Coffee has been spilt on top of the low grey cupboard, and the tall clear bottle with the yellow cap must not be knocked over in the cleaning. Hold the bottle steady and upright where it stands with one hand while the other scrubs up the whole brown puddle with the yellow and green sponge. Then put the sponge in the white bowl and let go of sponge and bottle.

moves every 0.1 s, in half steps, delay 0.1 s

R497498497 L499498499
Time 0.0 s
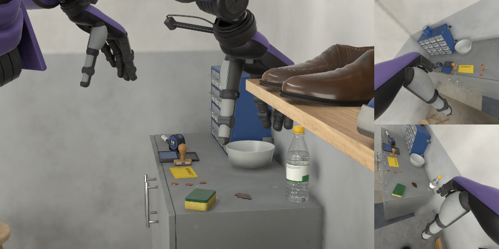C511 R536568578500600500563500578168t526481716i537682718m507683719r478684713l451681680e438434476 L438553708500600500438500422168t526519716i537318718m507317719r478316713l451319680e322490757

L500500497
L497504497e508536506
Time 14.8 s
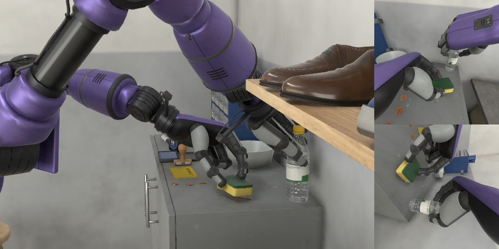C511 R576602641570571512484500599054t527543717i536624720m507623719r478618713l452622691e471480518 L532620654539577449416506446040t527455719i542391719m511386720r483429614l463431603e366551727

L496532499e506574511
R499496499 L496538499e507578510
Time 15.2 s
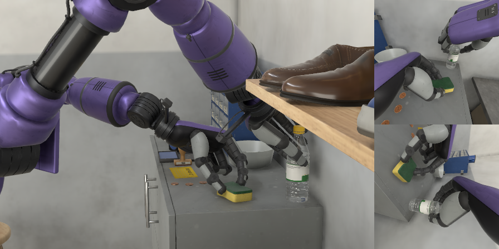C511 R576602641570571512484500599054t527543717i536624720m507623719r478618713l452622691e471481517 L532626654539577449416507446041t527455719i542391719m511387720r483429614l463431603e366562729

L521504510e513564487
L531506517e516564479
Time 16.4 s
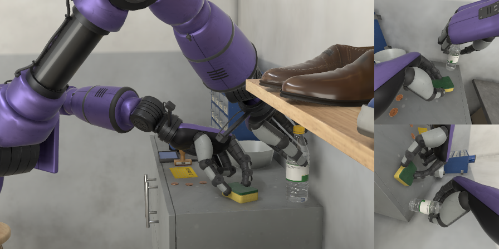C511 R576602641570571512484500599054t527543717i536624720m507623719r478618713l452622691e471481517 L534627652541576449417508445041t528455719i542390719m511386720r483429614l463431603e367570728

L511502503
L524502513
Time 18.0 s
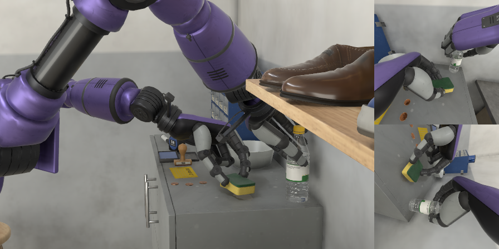C511 R576602641570571512484500599054t526542717i537623719m507622719r478618713l452622691e471480517 L536617664540580455416513448041t527455719i542391719m511386720r483429614l463431603e365562730

L520436581528504495500e499466493
L522444585527504493500e500476494
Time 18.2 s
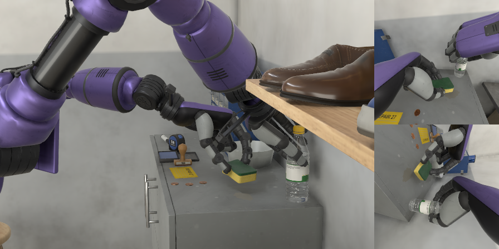C511 R576602641570571512484500599054t526542717i537623719m507622719r478618713l452622691e471481517 L538611673540584463415519451041t527455719i542391719m511386720r483429614l463431603e365557730

L522444588526502492500
L522450588526500492500
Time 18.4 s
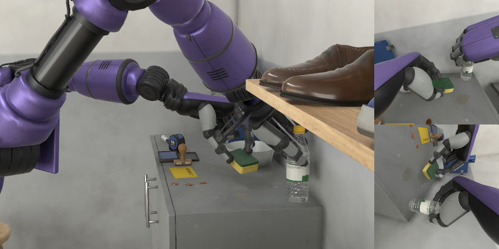C511 R576602641570571512484500599054t526542717i537623719m507622719r478618713l452622691e471481517 L541604686541587472414527456041t527455719i542391719m511386720r483429614l463431603e364553730

L523454589527500490500
L524458591527502490500e506500489
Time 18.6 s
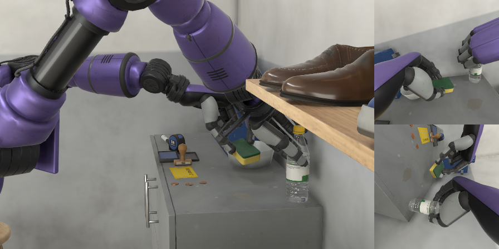C511 R576602641570571512484500599054t526542717i537623719m507622719r478618713l452622691e471481517 L544601694543588478414532459041t527455719i542391719m511386720r483429614l463431603e364551729

L524462591527502490500e510502485
L523466592527500490500
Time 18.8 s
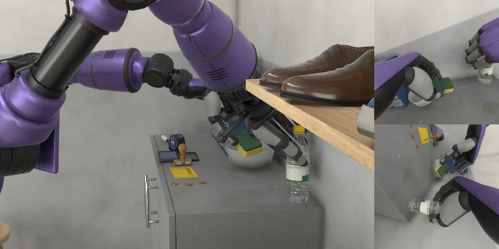C511 R576602641570571512484500599054t526542717i537623719m507622719r478618713l452622691e471480517 L547597704544589486414537465041t527455719i542391719m511386720r483429614l463431603e364549728

L522470594528500489500
L523474595531500489500
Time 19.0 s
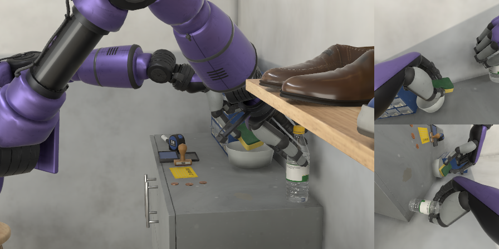C511 R576602641570571512484500599054t526542717i537623719m507622719r478618713l452622691e471480517 L550593718546589497415543471041t527455719i542391719m511386720r483429614l463431603e365549727

L520480592531500489500e520544483
L518488578526500489500
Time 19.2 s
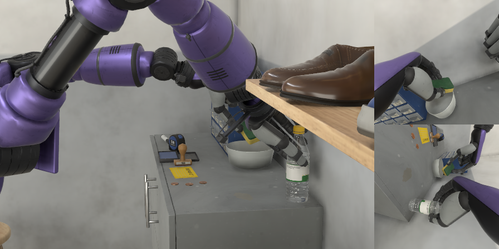C511 R576602641570571512484500599054t526542717i537623719m507622719r478618713l452622691e471480517 L552591725547588504415547476041t527455719i542391719m511386720r483429614l463431603e366551726

L512496561518500490500
L505500534
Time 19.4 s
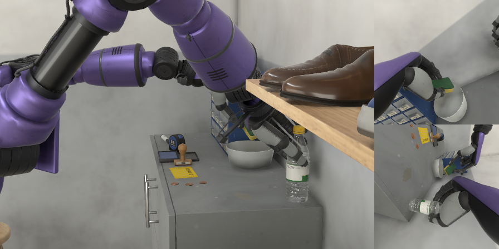C511 R576602641570571512484500599054t526542717i537623719m507622719r478618713l452622691e471481517 L554590734549586510416550481041t527455719i542391719m511386720r483429614l463431603e366553726

hold
hold
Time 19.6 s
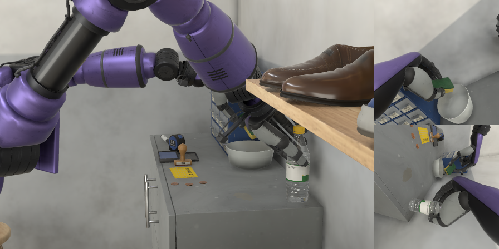C511 R576602641570571512484500599054t526542717i537623719m507622719r478618713l452622691e471481517 L555590735550586510416551481041t527455719i542391719m511386720r483429614l463431603e366553726

L494500494503498497500
hold
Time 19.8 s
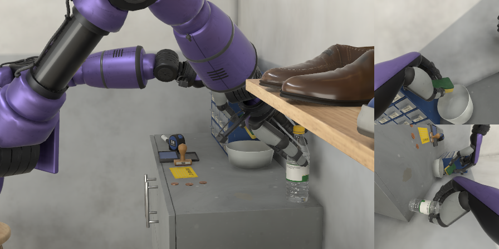C511 R576602641570571512484500599054t526542717i537623719m507622719r478618713l452622691e471481517 L555590735551585511417552481041t527455719i542391719m511386720r483429614l463431603e366553726

hold
hold
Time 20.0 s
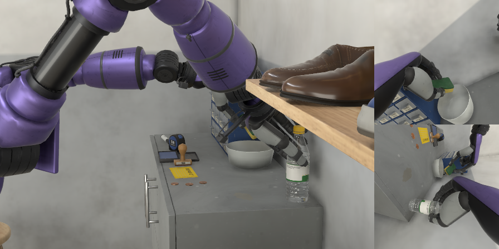C511 R576602641570571512484500599054t526542717i537623719m507622719r478618713l452622691e471481517 L555591735551585511417552481041t527455719i542391719m511386720r483429614l463431603e366553726

hold
L494496497
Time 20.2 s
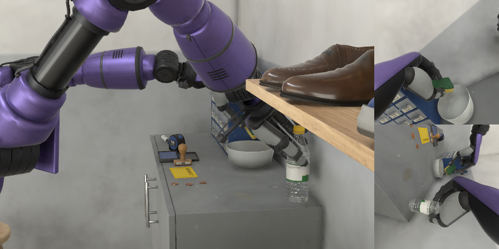C511 R576602641570571512484500599054t526542717i537623719m507622719r478618713l452622691e471481517 L555591735551585511417552481041t527455719i542391719m511386720r483429614l463431603e366553726

hold
hold
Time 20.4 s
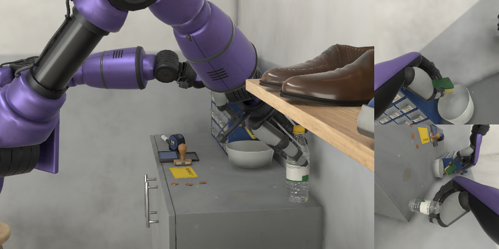C511 R576602641570571512484500599054t526542717i537623719m507622719r478618713l452622691e471481517 L555590735551585511417552481041t527455719i542391719m511386720r483429614l463431603e366553726

hold
L499524496
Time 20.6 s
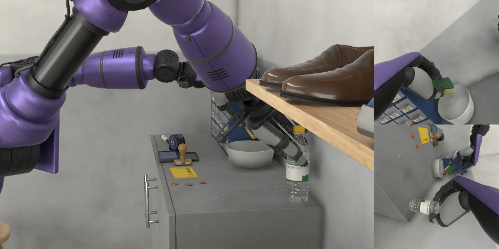C511 R576602641570571512484500599054t526542717i537623719m507622719r478618713l452622691e471481517 L555591735551585511417552481041t527455719i542391719m511386720r483429614l463431603e366553726

L506550497
L510574499
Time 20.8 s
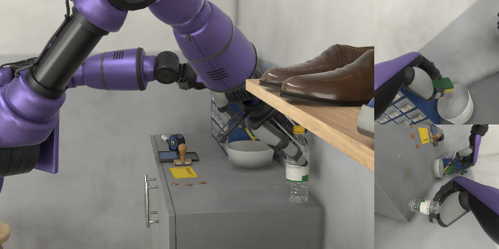C511 R576602641570571512484500599054t526542717i537623719m507622719r478618713l452622691e471481517 L557598735550586511416552481041t527455719i542391719m511386720r483429614l463431603e368556725

L508578500
L500568500
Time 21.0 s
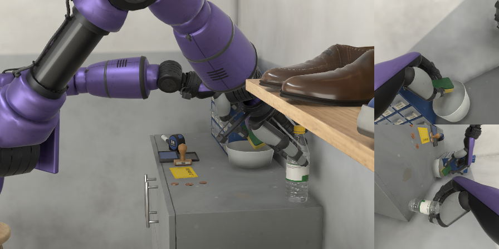C511 R576602641570571512484500599054t526542717i537623719m507622719r478618713l452622691e471481517 L558604736550586511416551481041t527455719i542391719m511386720r483429614l463431603e369562723

L496556496e514546480
L493542496
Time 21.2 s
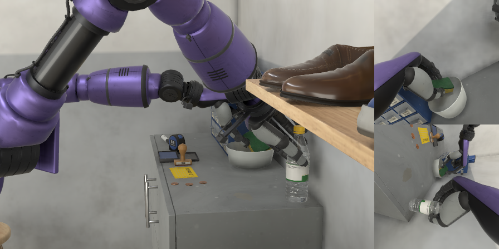C511 R576602641570571512484500599054t526542717i537623719m507622719r478618713l452622691e471481517 L558612736551585511417552481041t527455719i542391719m511386720r483429614l463431603e370565723

L492528494
L489516494
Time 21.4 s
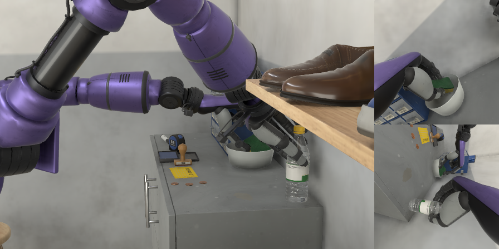C511 R576602641570571512484500599054t526542717i537623719m507622719r478618713l452622691e471481517 L559614736551585511417553481041t527455719i542391719m511386720r483429614l463431603e370566723

hold
hold
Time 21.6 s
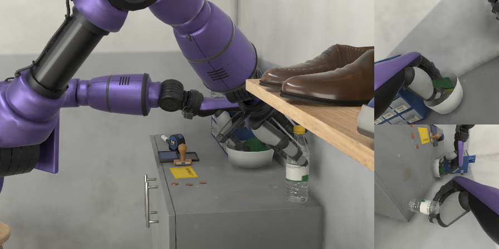C511 R576602641570571512484500599054t526542717i537623719m507622719r478618713l452622691e471481517 L559615736551585511417553481041t527455719i542391719m511386720r483429614l463431603e370567723

hold
Rt501513497i499491498m501496498
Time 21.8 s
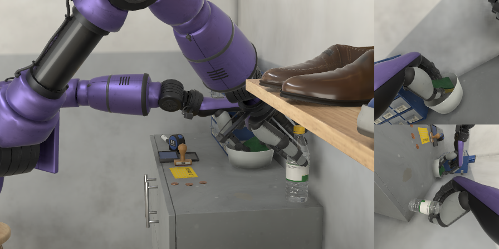C511 R576602641570571512484500599054t526542717i537623719m507622719r478618713l452622691e471481517 L558615736551585511417552481041t527455719i542391719m511386720r483429614l463431603e370567723

Rt500504499i500497499m500498499 Lt499499499i500495500m500499499
Rt500499500i500501500m500501500r500501500l500501500 Lt499506499i500486500m500490499r500500501l500500501
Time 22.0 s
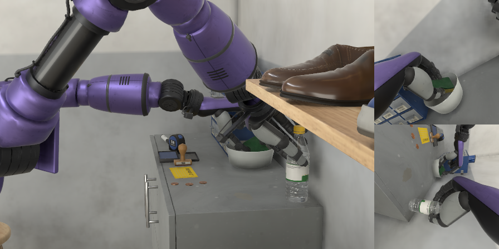C511 R576602641570571512484500599055t526541717i537623719m507622718r478618713l452622691e471481517 L558615736551585511417552481044t527456718i541388719m511384720r483429614l463431603e370567723

Rt500498500i500502500m500502500r500503500l500503500 Lt499510499i500481500m500485499
Rt500497500i500503500m500504500r500504500l500504500 Lt499509499i500485500m499487499l500500501
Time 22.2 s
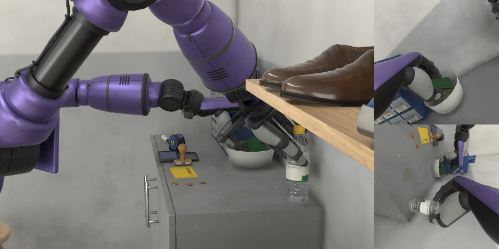C511 R576602641570571512484500599058t526540717i537625719m507624719r478619713l452623691e471480517 L558615736551585511417552481058t526461718i542378719m511377720r483429615l463432604e370567723

Rt500497500i500504500m500504500r500505500l500505500 Lt500506499m499492499
Rt500487500i500512500m500512501r500516500l500516500 Lt500502500m500498500
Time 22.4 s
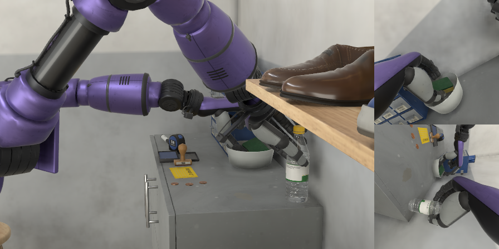C511 R576602641570571512484500599062t526538717i537627719m507626718r478622713l452626691e471480517 L558615736551585511417552481070t526466717i542371719m511370719r483429615l463432604e370567723

Ri500510500m500510501r500515500
Rt500492500i500506500
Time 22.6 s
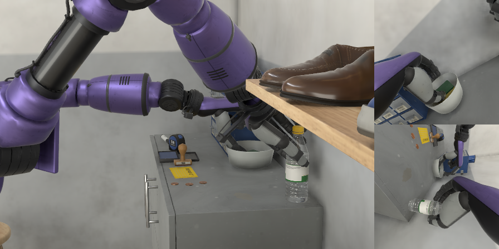C511 R576602641570571512484500599079t526529717i537635719m507634719r478634713l452638692e471481517 L558615736551585511417552481070t526467717i542371719m511370719r483429615l463432604e370567723

Lt500499500
hold
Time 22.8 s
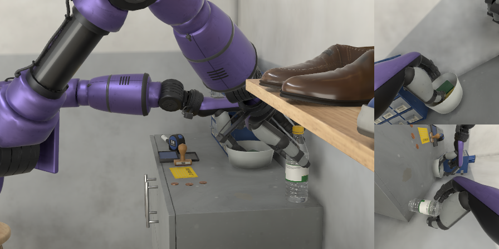C511 R576602641570571512484500599082t526527717i537636719m507636719r478637713l452641691e471480517 L558615736551585511417552481070t526467718i542371719m511370719r483429615l463432604e370567723

hold
R484486496t500493500i500507500m500507500r500507500l500507500 L492482497
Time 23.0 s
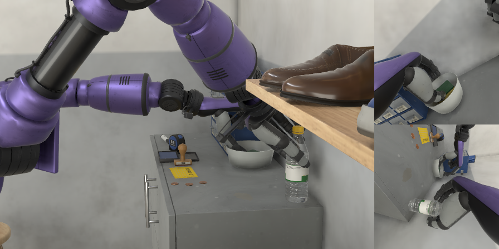C511 R576602641570571512484500599082t526528717i537636719m507636719r478637713l452641691e471480517 L558615736551585511417552481070t526466717i542371719m511370719r483429615l463432604e370567723

R469472494t500491500i500509500m500509500r500509500l500508500 L490466496
R451452490l500507499 L486444494
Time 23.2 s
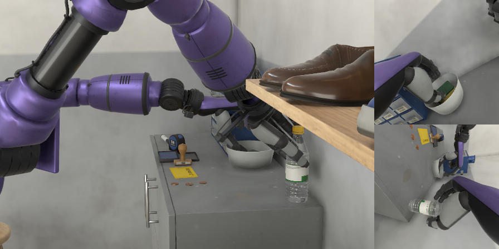C511 R572599640570570512484499599096t526521717i537643719m507643719r478644713l451648691e468479516 L558611735551585511417552481069t526466717i542371719m511370719r483429615l463432604e370566723

R438440488 L485430493
R428436486 L482420496
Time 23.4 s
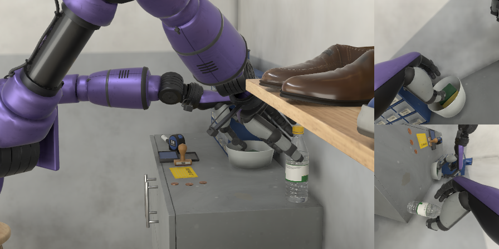C511 R567594640570570513483499599099t526519717i537645719m507645719r478646713l451649691e462475513 L558605736551585511417552481069t526466717i542371719m511370719r483429615l463432604e369562723

R422432486 L476416493e497468497
R420428486e458488474 L470412493
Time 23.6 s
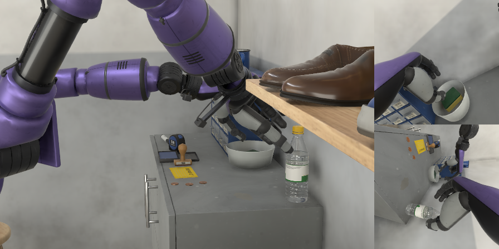C511 R559587638570570513483499599100t526519717i537645719m507645719r478646713l451649691e453472509 L556597735551585511417552481069t526466717i542371719m511370719r483429615l463432604e368557724

R420428486 L465414493
R432438488 L465430493
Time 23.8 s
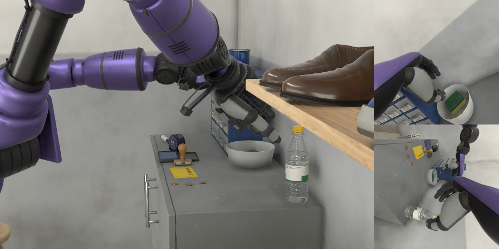C511 R550579637571570512484499599100t526519717i537645719m507645719r478646713l451649691e446471503 L553587735551585512417553481069t526466717i542371719m511370719r483429615l463432604e365551728

R448452492 L472450494
R473474495 L483474494
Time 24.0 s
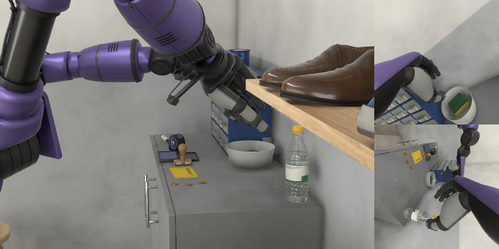C511 R544573636571570512484500599100t526519717i537645719m507645719r478646713l451649691e440471499 L550581734551585512417553481069t526466717i542371719m511370719r483429615l463432604e363547730

R492492497 L492492497
hold
